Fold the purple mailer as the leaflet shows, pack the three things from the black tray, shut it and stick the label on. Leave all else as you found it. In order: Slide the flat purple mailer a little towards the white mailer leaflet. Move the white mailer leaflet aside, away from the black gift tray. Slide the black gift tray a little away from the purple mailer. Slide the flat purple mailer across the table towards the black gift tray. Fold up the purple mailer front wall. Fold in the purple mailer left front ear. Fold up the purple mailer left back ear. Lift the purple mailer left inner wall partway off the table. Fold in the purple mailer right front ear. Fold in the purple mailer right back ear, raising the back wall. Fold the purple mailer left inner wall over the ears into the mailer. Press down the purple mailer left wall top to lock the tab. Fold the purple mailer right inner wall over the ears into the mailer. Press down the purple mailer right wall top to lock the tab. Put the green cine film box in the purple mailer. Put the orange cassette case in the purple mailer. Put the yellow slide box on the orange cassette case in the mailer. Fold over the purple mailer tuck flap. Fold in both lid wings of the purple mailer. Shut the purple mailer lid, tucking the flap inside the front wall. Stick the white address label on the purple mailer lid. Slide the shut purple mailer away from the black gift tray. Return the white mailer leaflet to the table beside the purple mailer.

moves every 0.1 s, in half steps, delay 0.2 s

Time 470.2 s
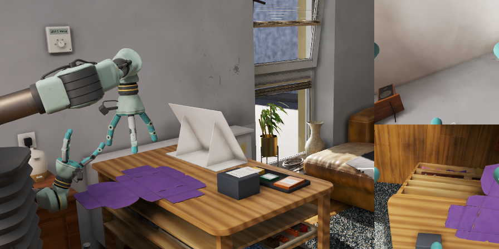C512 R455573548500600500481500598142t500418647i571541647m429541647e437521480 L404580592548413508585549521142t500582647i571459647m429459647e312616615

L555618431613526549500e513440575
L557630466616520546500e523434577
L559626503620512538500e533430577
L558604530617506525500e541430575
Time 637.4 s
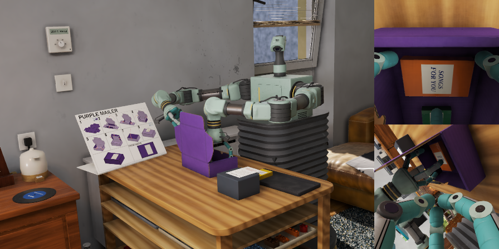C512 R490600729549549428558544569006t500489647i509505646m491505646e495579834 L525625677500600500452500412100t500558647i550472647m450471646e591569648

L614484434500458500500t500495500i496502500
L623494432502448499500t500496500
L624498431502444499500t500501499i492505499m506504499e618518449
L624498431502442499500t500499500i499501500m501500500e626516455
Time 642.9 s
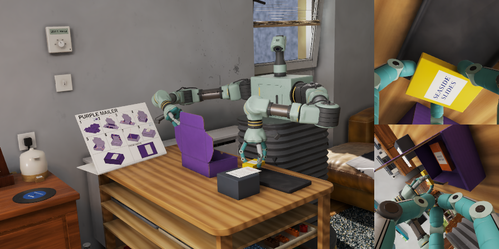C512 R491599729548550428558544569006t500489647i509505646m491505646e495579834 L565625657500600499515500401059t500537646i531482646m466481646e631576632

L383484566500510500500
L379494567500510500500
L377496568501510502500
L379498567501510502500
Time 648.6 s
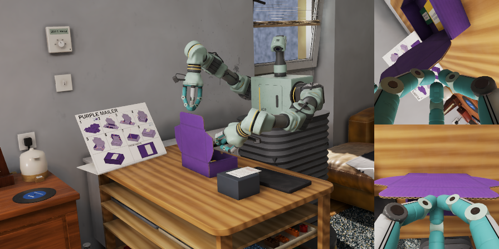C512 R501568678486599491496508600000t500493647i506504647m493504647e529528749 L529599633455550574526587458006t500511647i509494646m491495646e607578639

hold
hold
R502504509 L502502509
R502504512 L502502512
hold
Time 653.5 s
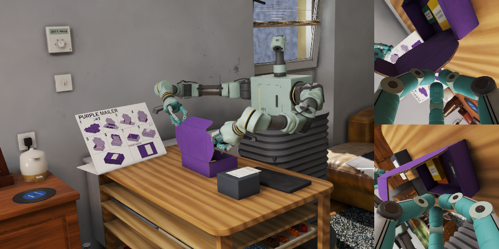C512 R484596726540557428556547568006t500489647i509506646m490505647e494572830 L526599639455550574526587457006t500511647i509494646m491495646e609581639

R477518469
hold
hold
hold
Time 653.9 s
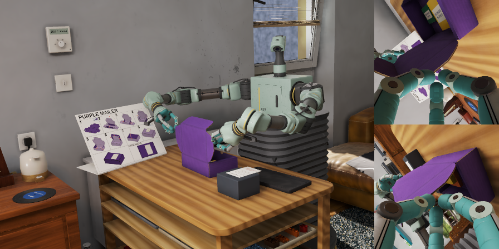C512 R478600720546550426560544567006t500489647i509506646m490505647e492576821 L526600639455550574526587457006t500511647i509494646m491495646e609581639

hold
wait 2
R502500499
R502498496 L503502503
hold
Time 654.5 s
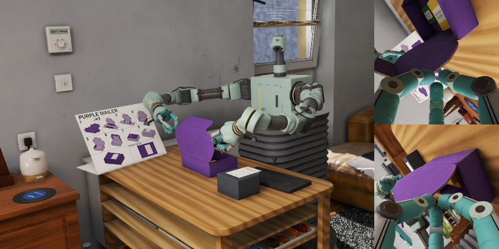C512 R478600719545550426560544567006t500489647i509506646m490505647e492576820 L526599639455550574526587457006t500511647i509494646m491495646e609581639

L501502502
hold
hold
hold
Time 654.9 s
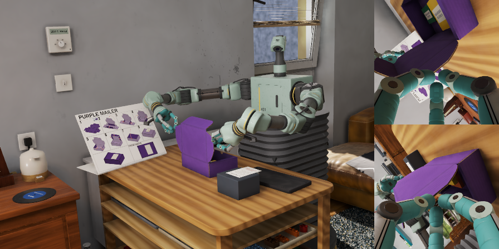C512 R477599719545550426560544567006t500489647i509506646m490505647e492576820 L526600639455550574526587457006t500511647i509494646m491495646e608581639

R508500494 L499500511
R514500483 L494500521
R518500475 L489502530
R520502473 L487502531
R516502482 L491502523
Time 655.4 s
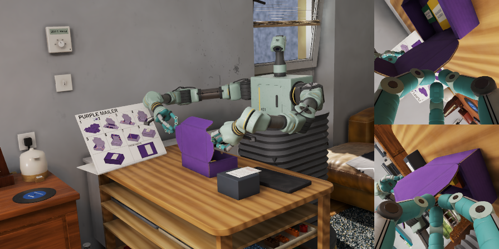C512 R478599718545550426560544567006t500489647i509506646m490505647e492576819 L526599640455550574526587457006t500511647i509494646m491495646e608582639

R514502491 L498500517
R527502511 L522502521
R546504524 L542504532
R561506530499504498500 L554508543500496500500
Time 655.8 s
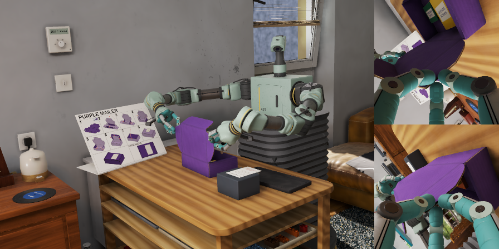C512 R481599714545550426560544567006t500489647i509506646m490505647e492577818 L524600644455550574526587457006t500511647i509494646m490495646e609584639

R567508525500508500500 L552510550499492498500
R568510514503514500500 L543510555497486497500e569556495
R569510502508520504500e506482539 L533510561493480495500
R569508487511526504500 L518508568491474492500
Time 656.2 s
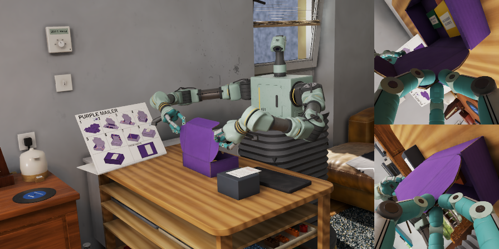C512 R488600718544550425562544565006t500489647i510506646m490505647e493578825 L530600649453550573527586457006t500511647i509494646m490495646e619590636

R566506474514532507500 L505506571490470490500m503499500
R557502463515534506500i501497501 L492502569488466489500t500499499
R551500458515536506500i500499500m502499499 L484500562488464489500m504498500
R540498457515536503500m504497498 L478498552488464489500i496501499m504497500
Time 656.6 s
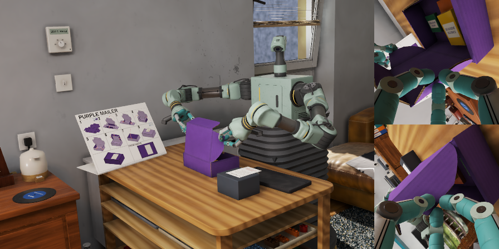C512 R499601717530556423570542558008t500489647i509506646m488507648e494572831 L534601659445557562538582458009t500511647i512494648m488496647e630599636

R529496460513534503500 L476498543492466491500m504497500
R517496470510526502500 L482496528495474494500i496501499m504496500
R507498486504512502500t500497500i502501500m498501500 L493498514497488497500t500503500i501499499m500495500
R486500514498490501500 L509500482501510502500i502499500
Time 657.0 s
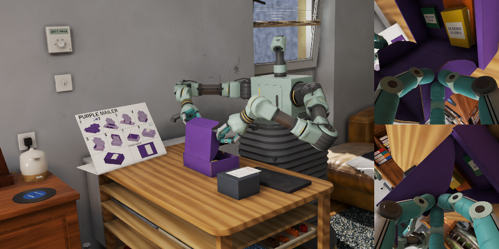C512 R504601711516562423579539548006t500489647i509505647m491506646e493566827 L531601666439563548549578461006t500511646i510494647m491496646e629599636

R468502540494472499500t500497500i502501500 L523502455504530505500i503499500m497495500
R452500555492462499500t500493500i505503500m495503500 L530500433505538506500t500505501i506497501m493494501
R445500559490464498500t500492500 L528500425506536508500i505497500m491495501
R443494550492472494500t500489500i507504500m493504500 L520494427509528505500t500507500i507496500m488494501
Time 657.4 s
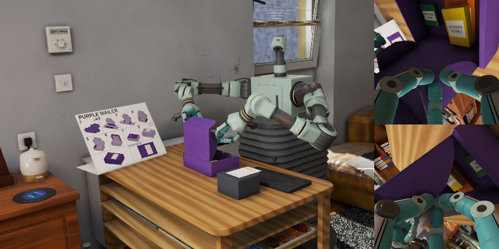C512 R503601711515563424579539548009t500487646i511506646m489506646e493565827 L531601665439564548550577460009t500514646i511494646m492492646e629598636

R443484537494482487500t500487500i513507500m487507500 L506484432514518499500t500514500i513493500m485493500
R444472518501492473500t500483500i518510500m482510500 L491474442524508488500t500520500i517490500m483493500
R449464498507502455500 L476464455537496472500i514492500
R455462480511510441500 L463462468546490462500
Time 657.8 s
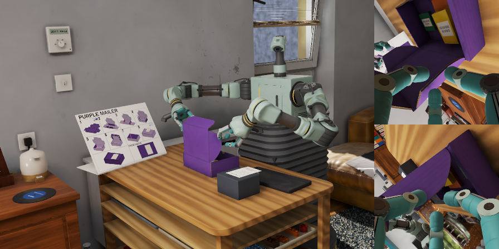C512 R493600720532559425571537560035t500472646i521512646m479512646e494571831 L535600652448559562541581458036t500526647i521488647m477485647e627592635

R463466468515514433500 L453464481552484457500
R472474460516516432500 L451472494554484455500
R482482453518516431500 L450482505555482454500
R490490459514514442500 L459490510545486460500
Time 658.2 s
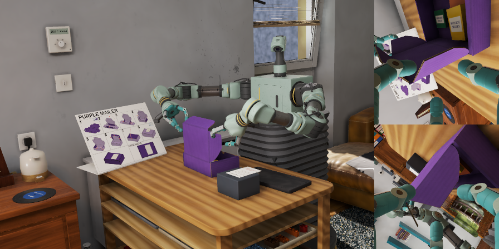C512 R486594718544552427580514558059t500462646i533519646m468518646e492571824 L530594647455552572556580477059t500538647i532482647m467481647e616585636

R497496471508510460500 L472496510531490472500
R500500487503506479500
R502500496
Re500490490
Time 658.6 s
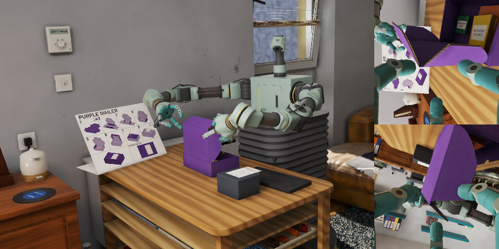C512 R484591711555541427583481552060t500462646i533519646m467519646e491572813 L522591648460542582574567502060t500538647i532481647m467481647e603579641

hold
hold
hold
hold
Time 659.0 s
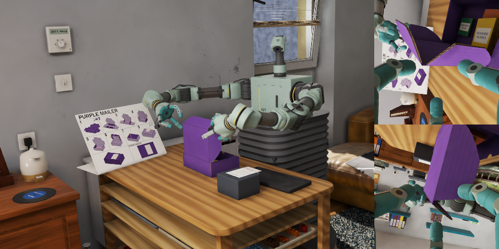C512 R484591710555539426583478551060t500462646i533519646m467519646e491572812 L522591648460540582576565504060t500538647i532481647m467481647e601579642

hold
hold
hold
R504502502 L505500506
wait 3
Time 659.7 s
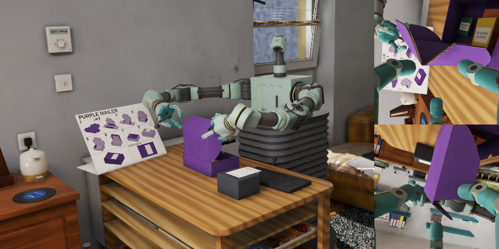C512 R484591711555539426583478550060t500462646i533519646m467519646e491572813 L522591648460541582575565504060t500538647i532481647m467481647e602579642

hold
R514500489503502497500 L500502518502496496500
R525500477505504496500 L496502532502494496500
R537500472 L496502542
R538500477500500500500 L499500543500498500500
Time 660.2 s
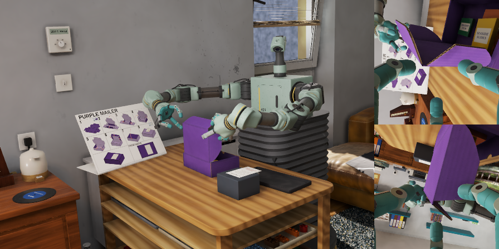C512 R484591710555539426583477550060t500462646i533519646m467519646e491572812 L522591649460541582576565505060t500538647i532481647m467481647e603581641

R537500482497498503500 L502500540500502503500
R534502485497496503500 L502500540
R534502482497496503500 L499502540499504506500
R534504482495494504500 L499502540498506507500t500499500
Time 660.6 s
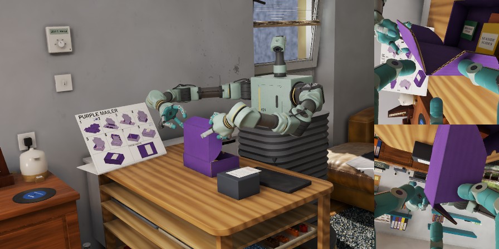C512 R489591706555540426584476549060t500462646i533519646m467519646e491572812 L521591655459541582576564506060t500538647i532481647m467481647e605585641

R536506491492490509500 L509506536497510513500
R538508505486484514500 L521508535494516518500
R540512514484476521500i499501500 L530512533488524523500
R542514517483472527500i499501501 L534514532483528527500t500499499
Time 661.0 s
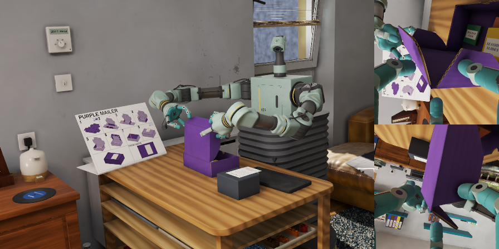C512 R494591703556539427582479553060t500462646i533518646m467519646e491572810 L521591661460540582574567503060t500538647i532481647m467481647e606588641

R542514517486470533500i499501501 L532516533476532528500
R541518515488470536500 L533518530473532527500
R541520515489470537500 L531520531469530526500
R540522514491472539500 L531522531469528526500t500501501i501500500
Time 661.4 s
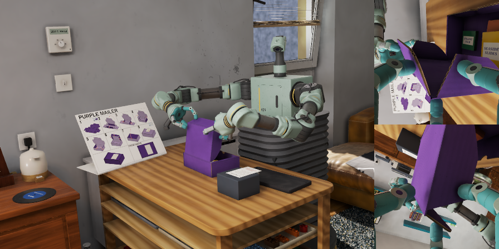C512 R501594706561542433575498567060t500462646i533519647m467518646e491573811 L526594666468543584562577484059t500537646i532481647m467481647e609590640

R540524514492474540500 L530524530466526525500
R539526512493476542500t500499500m500501500 L530528530465524524500t500502501e515504496
R539528512494478544500m500502501 L529530528465520524500i501500500
R536530512494482544500i501500500 L526530528462518523500
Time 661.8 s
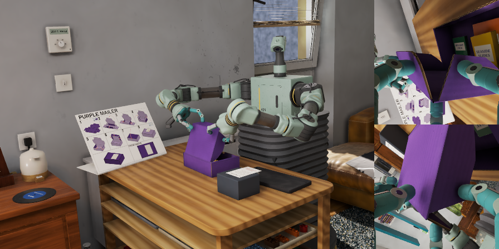C512 R508597708561553440562516577060t500462646i533520647m467518646e491571812 L531597670474554580546580462060t500538646i533481647m467481647e612589638

R536532512496484545500i501499500 L525532526462516523500
R532532510494486544500 L522532523464514522500t500501500
R522522508496490532500 L517524517474510516500
Rm501500500
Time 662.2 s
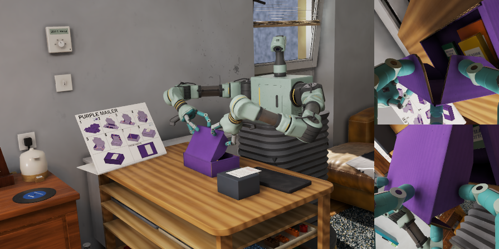C512 R513602710552565445547532582062t500461646i533520647m466520647e491567813 L535602674473566570531575441061t500539647i533481647m467481647e617591637

R504506502i500498499 L504506505
hold
Rm502500499 Lt500499500
Ri499497500
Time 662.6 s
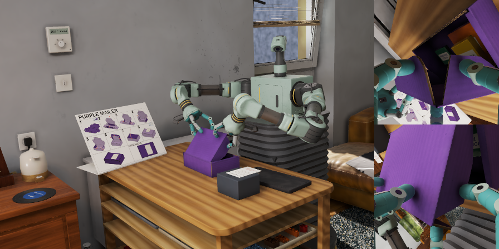C512 R515604711546570446541538583063t500461646i534521647m466520647e491566814 L537604675472570565525571434062t500540647i533480647m466481647e618591637

R507508502500500503500 L504506505497502503500
R512516505498498510500 L510516510491504508500
R518520509503500516500t500497500i502499500m499502500 L516516510488504510500t500499500
R520516509512506518500 L521504503488504510500
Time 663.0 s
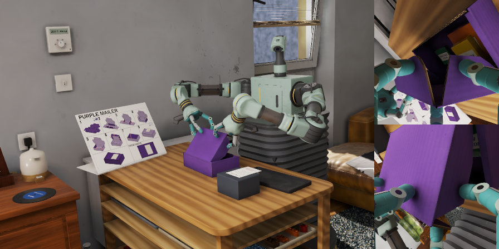C512 R515605711546570446540538583062t500461646i534520646m466519646e492566814 L537605676472571565524571434062t500539647i533481647m466481647e619592637

R520504509528516515500t500495500i505501500m496503500 L511486488491504508500i496503500
R519494507546530511500i505502500m496503500 L493468467t500499500
R518486506559540508500t500495500i506504500m494504500 L463462453488516507500i496502500
R517482502568548506500t500496500i503503500m496502500 L432466442476540515500i496502500
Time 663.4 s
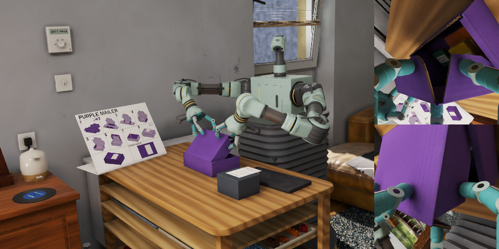C512 R517607713537578450541534585069t500457646i538520646m464521646e492560811 L539605675470573561519567429061t500539647i532482647m466481647e621590636

R516480497570550507500t500495500i503504500m496502500 L405482451462564523500t500495499i494503499m507504499
R513480494570550507500t500496500 L389500467453578528500t500494498i492505497m508505498
R514480491568550506500t500495500i503503500m496502500 L385518489447584531500m507504498
R514480489568550506500 L388532509446586532500
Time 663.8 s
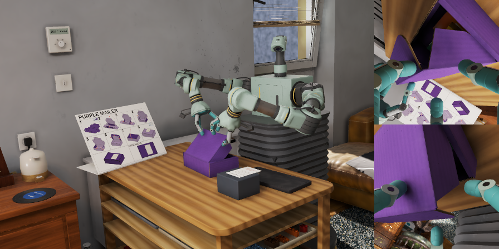C512 R519605713525592470559510580080t500450646i541523646m460524646e495548800 L531600667475577559502561421059t500538647i531480647m468481647e611580637

R517484480558542507500 L392544527446586532500t500499500i495505499
R523492471540530508500t500502500 L398554537447586533500
R524498470522518508500 L406562547447586533500
R521502478t500503500 L418570555447588533500
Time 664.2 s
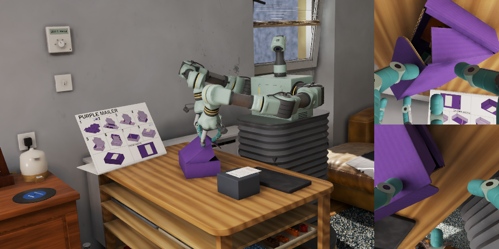C512 R521601711518598504580483558088t500445646i544526646m456526646e505535777 L511605667487590542449530420047t500533645i526483645m474485645e585566653

L429580562453576528500
R505502496498500501500 L438594567467556522500
R503508500494500508500t500501500i498499500m501499500 L457590561480532514500
R503516500485500523500t500510500i488493499m512493499 L484570547
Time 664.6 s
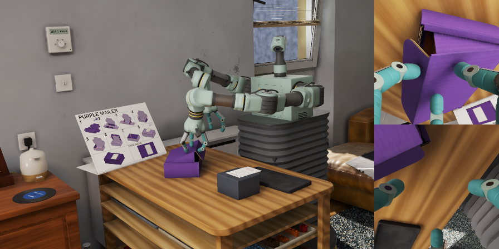C512 R524601708516598509584482552087t500448646i544526646m456526646e508534772 L499614673487596524417503444046t500533645i526484645m474485645e577567661

R504522502478500536500t500503500i497498500m503498500 L504546530
R504524502475500542500t500505500i497498500m504498500e504472520 L514540520
R500522500475500539500t500502500i498499500m502498500e506472516 Lm500498501
R498520501477498532500t500511499i486492498m514492498e507476512
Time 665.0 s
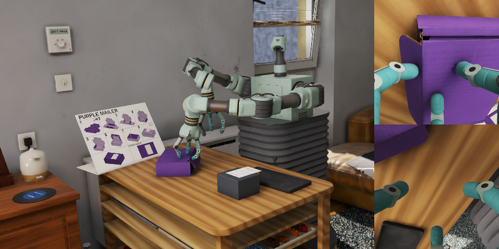C512 R524603708506600504585493553073t500454646i537522646m462522646e508533774 L494622680482597516411491456049t500536645i527482645m474487644e574571664

R498518501480498529500t500503500i498499500m502498500e506482508
R497516500480498527500t500504501i499499501m501499501e508486504
R497514500482500525500t500508499i492495499m508495499
R496514501484500524500t500503500i498499500m502499500
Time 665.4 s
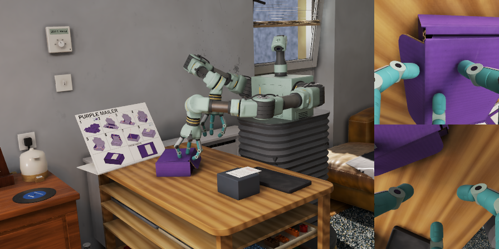C512 R524606707485598491583517552058t500461646i531518646m469518645e508529776 L494622680481597516411489456049t500537645i527483645m474489644e575572663

R496514501485500523500t500502500i497499500m503499500
R497514500486500524500t500508498i491495497m509495497
R498520501483500527500t500502501i499499501m501499501
R501526504480500532500t500506499i493496498m507496498
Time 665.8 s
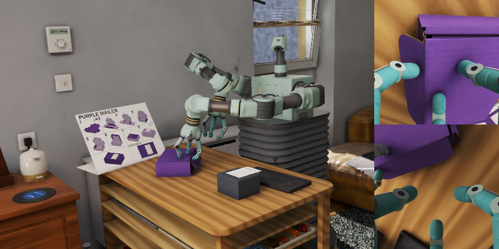C512 R523608707471594481580534550053t500464646i529517646m471517646e510528776 L494622680481597516411489456049t500537645i527483645m474489644e575572663

R506532508478500533500t500511497i487492495m513493495
R510536510480500532500t500500501i502501501m498501501
R512532508484500524500
R508524506489500515500
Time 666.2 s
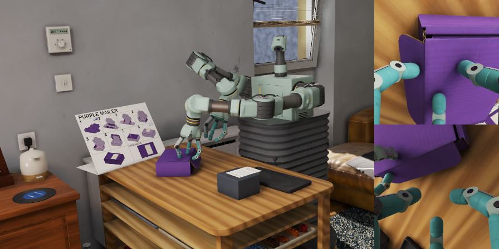C512 R523611707454584471571554545028t500475644i518510643m482510643e513527770 L494622680481597516411489456049t500538645i527483645m474489644e575572663

R504514505t500498500
hold
hold
hold
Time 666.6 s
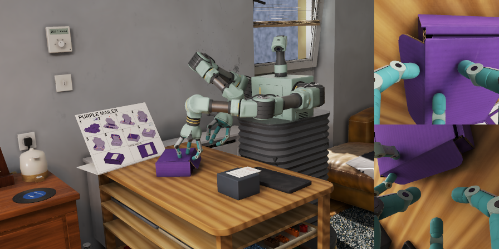C512 R524614707447578466566563541045t500469647i526515646m474515646e515527766 L494622680481597516411489456049t500538645i527483645m474489644e575572663

hold
hold
R496504501
R494504502
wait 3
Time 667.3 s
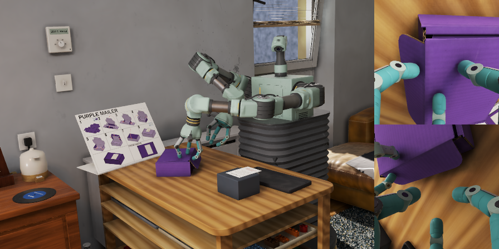C512 R524615707447578466566563541045t500469646i526515646m474515646e515528766 L494622680481597516411489456049t500538645i527483645m474489644e575572663

R498464501 L505530512
R494430502500498500500t500495500i504502500m496503500 L506524511
R478420511499484498500t500489500i510506500m491506500e491446580 L516520510505496493500
R460440520497466497500i509505500m491505500 L530518511505488493500
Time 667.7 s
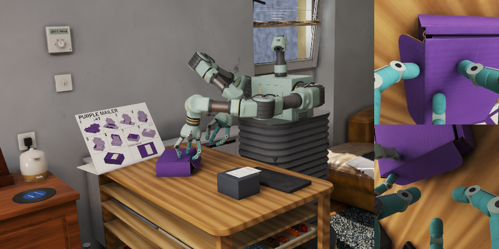C512 R523611707447578466566563541047t500468646i527516647m473516646e515525768 L494622680481597516411490456049t500537645i527483645m474489644e575572663

R450462531496448495500 L551518515505476493500e536524462
R452474532496436495500 L570516515505468493500t500492499i497502499m501498500
R456478534495430494500 L581516513505462493500t500490499i497502499m502499500
R458484534495428494500e452538662 L585516512505458493500t500489499i496503499m503501500
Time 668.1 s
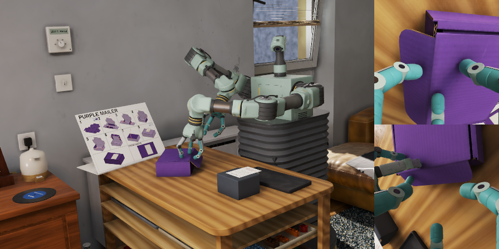C512 R518603710456578456558562552066t500459646i536520647m465520646e511521782 L498622681480597515414490450048t500540646i524486645m474487645e578573660

R455494537495426494500e464540651 L585518512505456493500t500489498i496503499m504502499
R455504537495428494500e478538627 L582518515505458493500t500488498i495503499m505503499
R468508527496448495500e488528583 L557514512506470495500t500490498i493504498m507504498
Re496514542 L532504507t500502502i508496503m495497503
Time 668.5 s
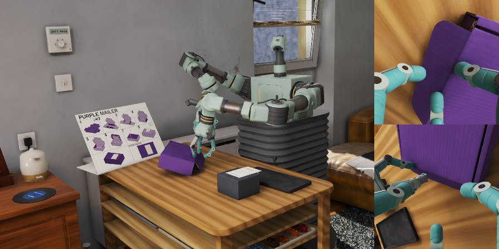C512 R511600715480579442535561571067t500458646i536521647m464521646e503527808 L510623683477597511427491433037t500531645i520488644m478487644e587576651

hold
hold
hold
R503502500500500500500
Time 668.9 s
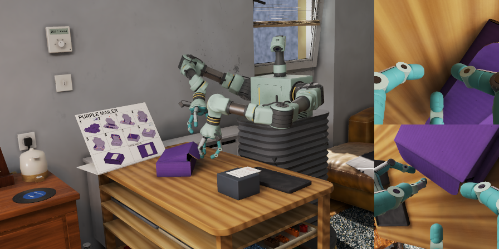C512 R508601718492578438524562575067t500458646i536521647m464521646e501530819 L516624684478597511434493425042t500530646i525486646m475486646e592579648

hold
hold
R495512509499482498500 L518500503500490500500
R484522518497466497500 L535502508500480500500
R475530526496452495500e477570548 L549502512500472500500
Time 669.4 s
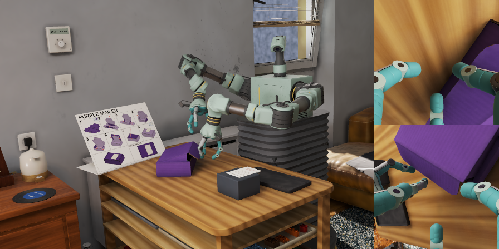C512 R508601718493578438522562575067t500458646i536521647m464521646e501531819 L516624684478597511434494425045t500531646i527485647m474485647e592579648

R475536529496448495500e471594547 L553502513500470500500
R476538528496444495500e469610538 L553502513500470500500
R484532524496452495500e478590526 L556502514500468500500
R491522518495464497500e486564514 L558502514500464500500
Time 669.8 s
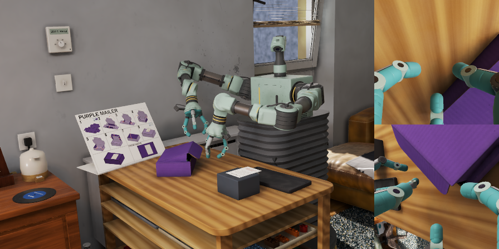C512 R504606722512577438503562578067t500458646i536521647m464521646e497543827 L524624686476597507447493415045t500531646i527485647m474485647e596580645

R498512510e494532508 L557500515500466500500
R501506504498490501500e496516498 L550500513500470500500t500503500i502498500m497498500
L536490509500480500500
L521478506i502498500
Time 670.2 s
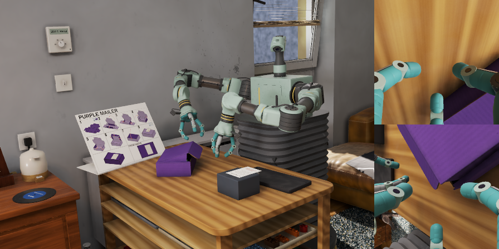C512 R503609725523576439492564576067t500458646i536521647m464521646e495552830 L532624688475597502464493407046t500531646i527485647m473485647e600581643

R502502499500500500500 L507456502
L503440500t500503500i502499500m498499500
R503502500 L504420499t500508500i507496500m493496500
L512408495502498499500
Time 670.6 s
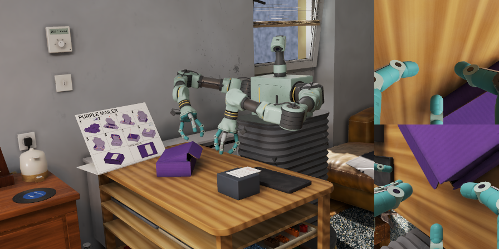C512 R503609724524576439492564576067t500458646i536521647m464521646e495552829 L534618689475597501469493405052t500534646i529483647m471483647e600578642

L529412479512492505500
L551432458527482511500
L565458441542472520500
L569480430553466523500
